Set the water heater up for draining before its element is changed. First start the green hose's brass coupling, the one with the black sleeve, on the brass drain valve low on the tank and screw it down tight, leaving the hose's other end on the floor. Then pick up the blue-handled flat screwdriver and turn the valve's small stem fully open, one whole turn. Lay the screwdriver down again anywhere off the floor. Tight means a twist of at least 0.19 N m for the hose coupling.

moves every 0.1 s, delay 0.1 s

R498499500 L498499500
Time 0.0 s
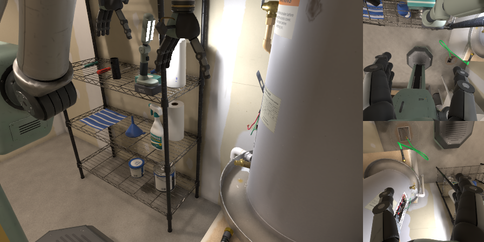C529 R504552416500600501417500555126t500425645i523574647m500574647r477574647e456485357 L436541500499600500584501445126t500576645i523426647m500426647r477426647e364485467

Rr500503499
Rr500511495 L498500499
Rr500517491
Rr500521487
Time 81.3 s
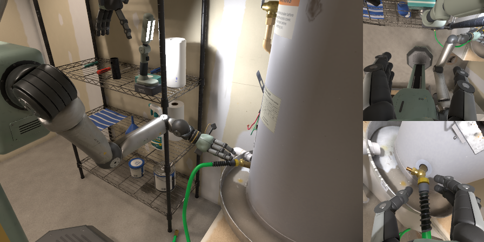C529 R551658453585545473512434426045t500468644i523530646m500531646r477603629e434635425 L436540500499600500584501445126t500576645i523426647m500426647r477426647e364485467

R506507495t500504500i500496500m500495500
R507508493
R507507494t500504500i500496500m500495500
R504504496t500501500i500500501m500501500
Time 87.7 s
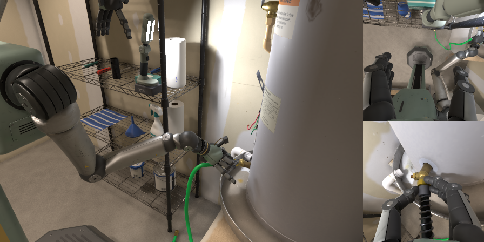C529 R555661449579558521513518402019t500483644i523510645m500519645r477589640e423641414 L436541500499600500584501445126t500576645i523426647m500426647r477426647e364485467

R498501500503500501500
R498501500503499501500
R498501500503499501500i500482491e501501496
R498501500503500501500e501501495
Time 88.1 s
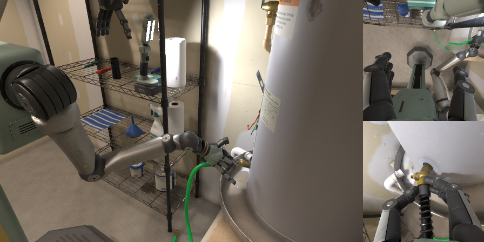C529 R555661449579558523512521403019t500483644i523509645m500519645r477589640e423641414 L436541500499600500584501445126t500576645i523426647m500426647r477426647e364485467

R498501500503500501500e500501497
R498501500503499501500e500500499
R498502500503499501500e500500499
Re500500499
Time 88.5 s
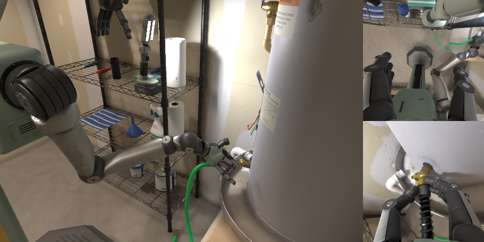C529 R555661449578557524512525404019t500483644i523509645m500519645r477589640e423641413 L436541500499600500584501445126t500576645i523426647m500426647r477426647e364485467

R498502501503500501500
R498502501503499501500
R498502500503499501500e500501498
R498502500505500501500e499501499
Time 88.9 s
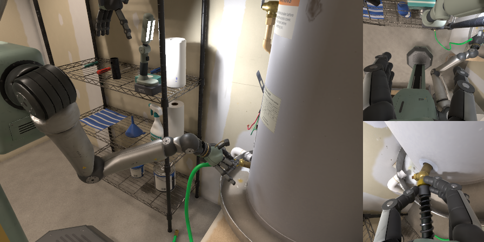C529 R555661449578557526512528405019t500483644i523509645m500519645r477589640e423641413 L436541500499600500584501445126t500576645i523426647m500426647r477426647e364485467

R498502500507500502500i500484492m500479491
R498502499508500502500i500490495m500476490e498500501
R498502499507500502500i500496499m500474490
R498503499506499501500e500501497
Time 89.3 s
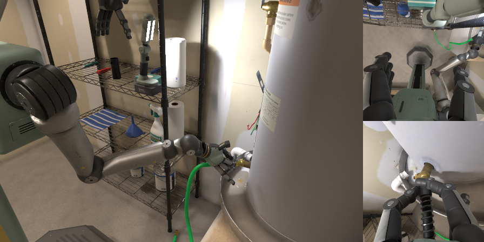C529 R555661449578555531511535407018t500485643i523493637m500522645r477589640e422641413 L436541500499600500584501445126t500576645i523426647m500426647r477426647e364485467

R498504499504499501500
R498505499503500501500t500524487m500472489
R498505499503500501500e500500498
Re501501496
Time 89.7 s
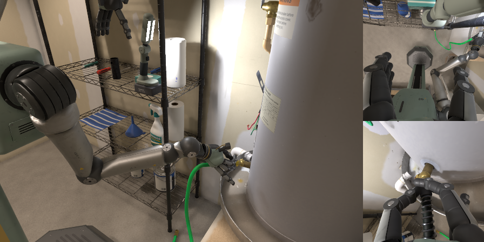C529 R555660449577554534511541410017t500487643i523491637m500522645r477589640e422642412 L436541500499600500584501445126t500576645i523426647m500426647r477426647e364485467

R498505499503500502500
R498505499505500502500
R498505499506500502500
R498505500
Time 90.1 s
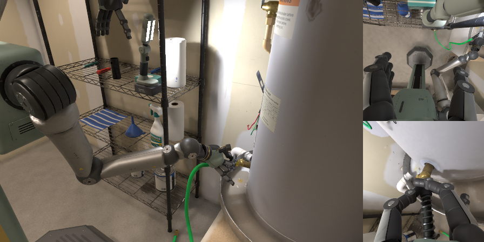C529 R555660449577553536511545412016t500487643i523491637m500521645r477589640e422642412 L436541500499600500584501445126t500576645i523426647m500426647r477426647e364485467

hold
hold
R498503500t500512495m500485496
R498501500t500499500m500499500
Ri500501500m500501500
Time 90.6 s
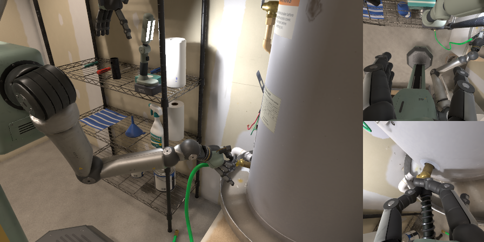C529 R555660449577552538510548413016t500487643i523491637m500521645r477589640e422642412 L436541500499600500584501445126t500576645i523426647m500426647r477426647e364485467

R499501501
R499500501t500500499i500502500
Rm500501500
R499500501493499500500t500496500i500506502m500504500r500501499
R499499502485499499500t500489501i500520506m500510500r500507495
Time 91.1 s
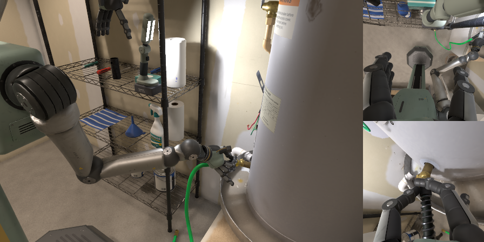C529 R555660449576552538510548413021t500484643i523492637m500524646r477589640e422642413 L436541500499600500584501445126t500576645i523426647m500426647r477426647e364485467

R499499501481499499500t500484502i500527508m500512501
R499499501481500499500i500528507m500508501r500508494e519503481
R499499502481500499500t500493501i500519505m500503501r500506495
R499499502481499499500t500498500i500511502m500499500
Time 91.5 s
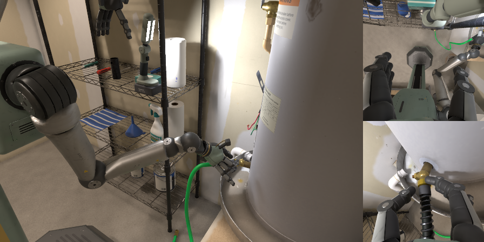C529 R555661449576560525512525404044t500472645i523516644m500534646r477595636e426643406 L436541500499600500584501445126t500576645i523426647m500426647r477426647e364485467

R499501501481500500500i500506501m500498500r500504497
R499501501481500500500t500501500m500497500
R499501501481500499500m500497500r500504497
R499501500481500499500m500497500r500504496
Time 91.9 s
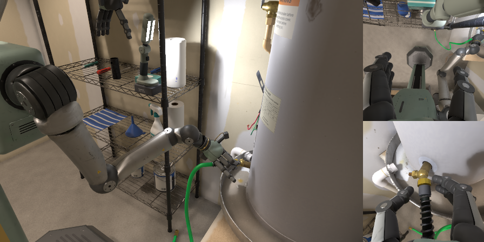C529 R555662449577564508513497401045t500470645i523527646m500533647r477598633e438642402 L436541500499600500584501445126t500576645i523426647m500426647r477426647e364485467

R499502500481500500500m500497500
R500501500482500500500m500497500r500503497
R499500500489500499500r500503498
Rm500498500
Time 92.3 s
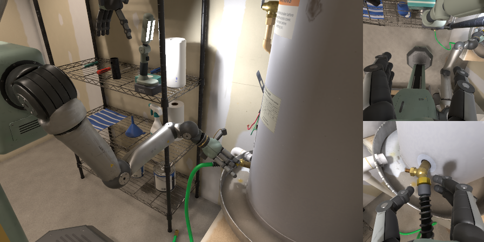C529 R555663449577563490514469406041t500470645i523528647m500530647r477599632e447639405 L436541500499600500584501445126t500576645i523426647m500426647r477426647e364484467

Rr500503497
hold
Rt500501500i500498500m500498500
Rt500505500i500495500m500495500
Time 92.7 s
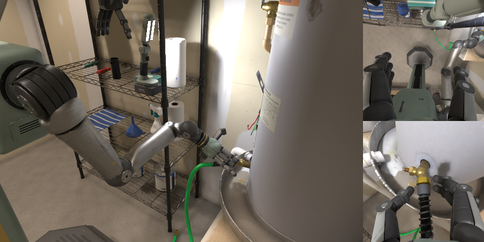C529 R555663449578562488513466407040t500471645i523528647m500528647r477602629e448638406 L436541500499600500584501445126t500576645i523426647m500426647r477426647e364484467

hold
Rt500505500i500495500m500495500
Rt500505500i500495500m500495500
Rt500505500i500495500m500495500
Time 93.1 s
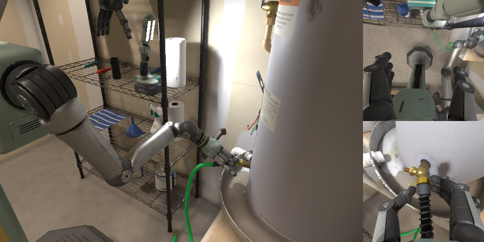C529 R555663449577562489513466407030t500475645i523522646m500523647r477603629e448638406 L436541500499600500584501445126t500576645i523426647m500426647r477426647e364484467

Rt500504500i500495500m500495500
Rt500504500i500495500m500499500
Rt500502500i500499500
Rt500510496i500492497m500491497r500498502
Rt500521491i500483493m500481493r500494505
Rt500529485i500476489m500474489
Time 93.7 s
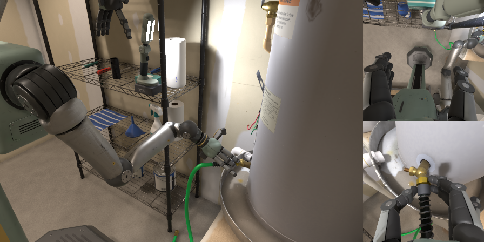C529 R555663449578562488513466407023t500480645i523518647m500520647r477602629e448638406 L436541500499600500584501445126t500576645i523426647m500426647r477426647e364485467

R499498500i500478490r500494505
Rt500528485i500477490r500494505
Rr500493505
Rr500493505
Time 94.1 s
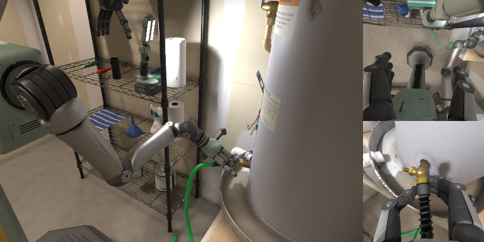C529 R555663449578562488513466407019t500481644i523517646m500518646r477596635e448638406 L436541500499600500584501445126t500576645i523426647m500426647r477426647e364485467

Rr500493504
Rr500493504
Rr500494504
Rr500493503
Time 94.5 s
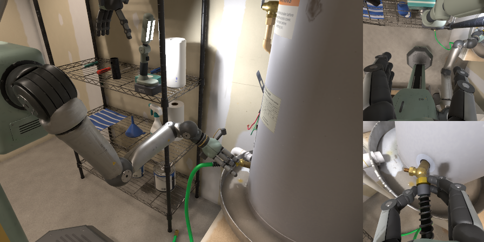C529 R555663449578562488513466407019t500481644i523517646m500518646r477587641e448638406 L436541500499600500584501445126t500576645i523426647m500426647r477426647e364484467

hold
Rr500498501
Rr500497501
hold
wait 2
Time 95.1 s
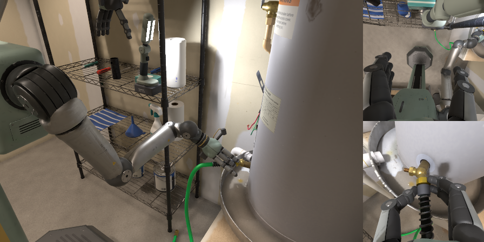C529 R555663449578562488513466407019t500481644i523517646m500518646r477578645e448638406 L436541500499600500584501445126t500576645i523426647m500426647r477426647e364484467

R498498501
hold
R498498501500499501500
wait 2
R499498501504499501500
R499498501508499501500
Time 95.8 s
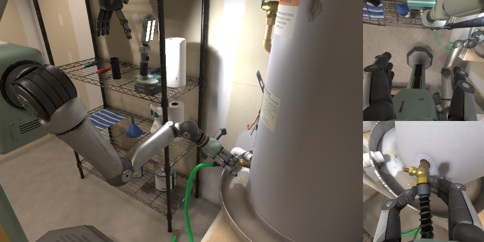C529 R555663449577562488513466407019t500481644i523517646m500518646r477577645e448638406 L436541500499600500584501445126t500576645i523426647m500426647r477426647e364484467

R498498501509499502500e495504492
R498498500509500502500
R499498500510500502500
R498498500511499502500
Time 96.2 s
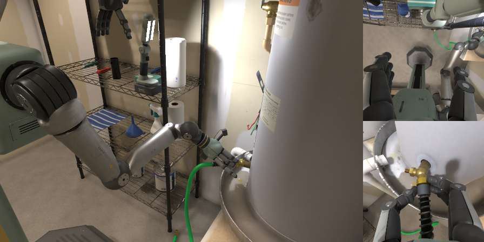C529 R555663449577564495513477404019t500481644i523516646m500519646r477577645e446640403 L436541500499600500584501445126t500576645i523426647m500426647r477426647e364485467

R498499501510499502500
R498499501510499502500
R498500501510499502500
R498500501510500503500
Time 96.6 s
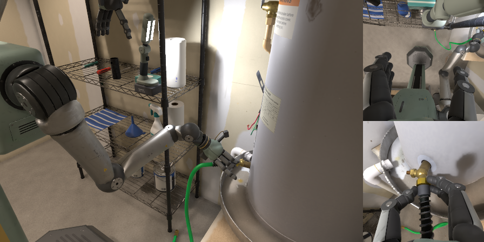C529 R555662449576565504513491401019t500481644i523515646m500519646r477577645e441641402 L436540500499600500584501445126t500576645i523426647m500426647r477426647e364485467

R498500501510500503500
R498500500510499502500
R498501501508499502500t500528486i500480491m500474489
R498501501506499502500
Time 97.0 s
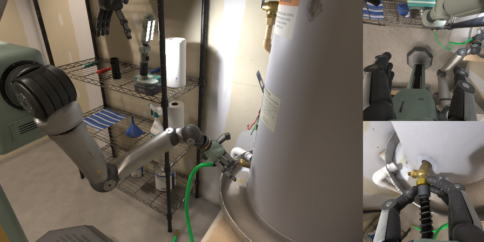C529 R555662449575566512512505401019t500481644i523515645m500519646r477577645e436642404 L436541500499600500584501445126t500576645i523426647m500426647r477426647e364485467

R498501501504499501500
R498501501504499501500
R498501501504499502500
R498501501504499502500
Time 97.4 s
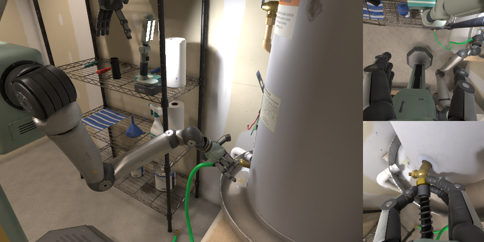C529 R555662449574565516513510401020t500481644i523515645m500519646r477577645e433642405 L436541500499600500584501445126t500576645i523426647m500426647r477426647e364485467

R498501502505499502500
R498501502505499502500
R498501502504499502500e497500503
R498501502504500501500
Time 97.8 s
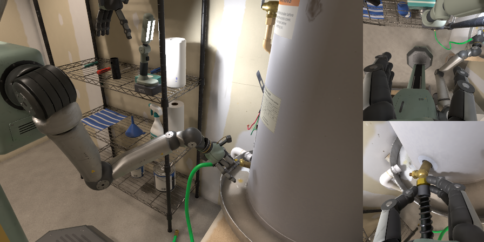C529 R555662449574565519513515402020t500481644i523515645m500519646r477577645e431642406 L436541500499600500584501445126t500576645i523426647m500426647r477426647e364485467

R498501501504499501500
R498501501505499502500
hold
hold
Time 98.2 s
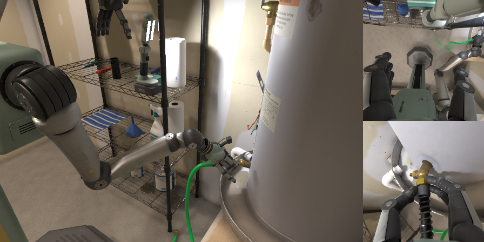C529 R555662449573564522512519403020t500481644i523514645m500519646r477577645e430642407 L436541500499600500584501445126t500576645i523426647m500426647r477426647e364485467

Rt500524489i500486495m500479492
Rt500515495i500493499m500490497
Rt500494505i500513505m500507504r500498501
Rt500463506i500539506m500534505r500497501
Rt500452504i500554502m500548501r500497502
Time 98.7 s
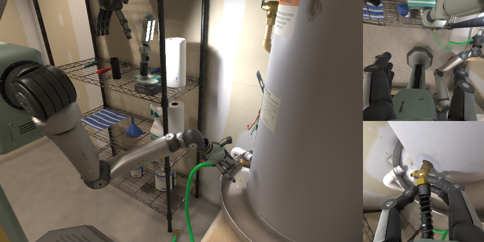C529 R555662449573564523512521403022t500481645i523516647m500521647r477577645e429642407 L436541500499600500584501445126t500576645i523426647m500426647r477426647e364485467

Rt500453498i500545497m500543497
Rt500469494i500526494
R498498499t500482494i500512496m500512496
Rt500489496i500506498r500499500
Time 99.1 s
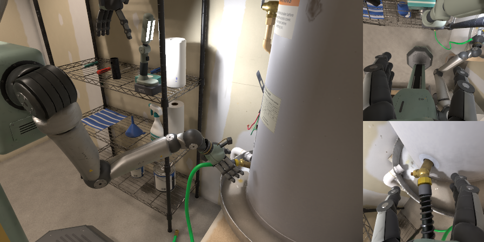C529 R555663450572565524513521403116t500434649i523568649m500568649r477575647e429642408 L436541500499600500584501445126t500576645i523426647m500426647r477426647e364485467

R499499500
Li500495498r500495498
Rt500499500m500501500 Li500487494r500487494
Li500477487r500477487
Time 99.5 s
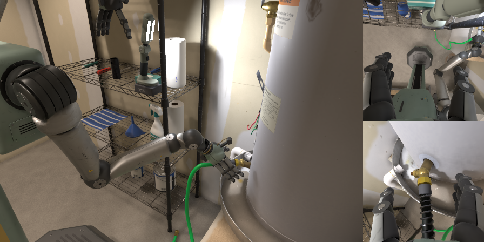C529 R555663450572565524513521403126t500424645i523574647m500573647r477574647e429642408 L436541500499600500584501445126t500576645i523425646m500426647r477425646e364485467

Rt500501500
Li500484489r500484489
Li500491492r500491492
hold
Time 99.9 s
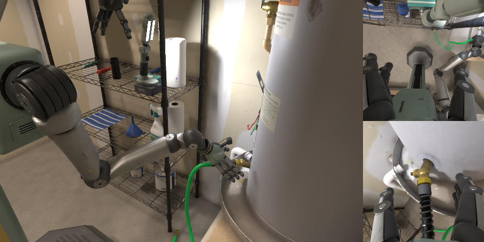C529 R555663450572565524513521403126t500425645i523574647m500574647r477574647e429642408 L436541500499600500584501445126t500576645i523403634m500426647r477403634e364485467

hold
R495482497496499497500t500501500i500498500m500498500r500499500 L484500503502500496500t500498500m500502500
R490466494493498495500t500505500i500495500m500495500r500495500 L470500505504500492500t500495500i500499500m500505500r500499500e444487549
R481461497491496493500t500508500i500492500m500492500r500492500 L460499508505500489500t500492500m500508500e430492557
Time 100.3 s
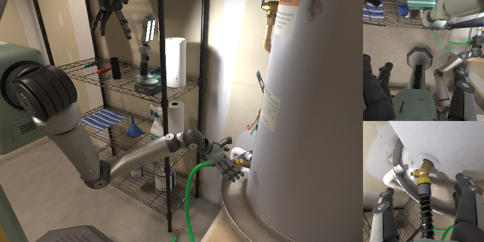C529 R554660449573564523513519403126t500425645i523573647m500574647r477573647e429643407 L435541500501600501584500445126t500575645i523398629m500426647r477398629e360484471

R472470503489492492500t500510500i500490500m500490500r500490500 L460503509506501488500t500490500m500510500e432502552
R469481506488489492500t500510500i500490500m500489500r500490500 L467509513506502487500t500490500m500511500
R470488507488488491500t500508500i500489500m500489500r500489500e497503471 L475516516506504487500t500491500m500511500
R471492508488488491500t500507500i500489500m500489500r500489500e497502473 L485520521506505489500t500493500m500511500
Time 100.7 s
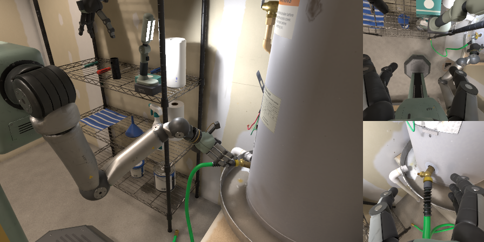C529 R544647449578559521525502403109t500435646i523562647m500562647r477562647e430644395 L419543505519598509582490444109t500565645i523397629m500438647r477397629e330483494

R472494508488488491500t500506500i500489500m500489500r500489500e496501477 L496521527507506491500t500494500m500511500
R473496507488489491500t500506500i500489500m500489500r500489500e494500480 L506520531508505494500t500494500m500511500
R474497506488489492500t500507499i500489499m500489499r500489499 L511517533508504496500t500493499m500511500
R475497506488488491500t500508499i500489500m500489500r500489500 L514514534510504498500t500492499m500511500
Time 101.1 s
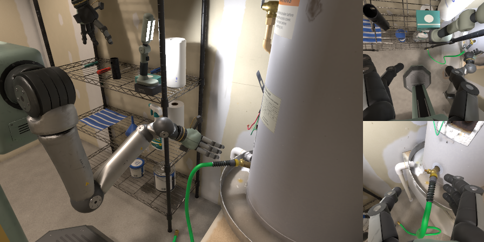C529 R532644453581552525540480411089t500442646i523549647m500549647r477549647e428645384 L417552516533593517575485436088t500557646i523397629m500451647r477397629e318490506

R477497505489489491500t500509499i500489500m500489500r500489500 L514511534511503499500t500492499m500512500
R477498505488489491500t500510499i500495500m500495500r500495500 L514510535512502499500t500491500m500512500
R477498505488489490500t500510500i500495500m500495500r500495500 L513509536512502499500t500491500m500510500
R479498505488489489500t500510500i500496500m500496500r500496500 L513509537513501499500t500491500m500505500
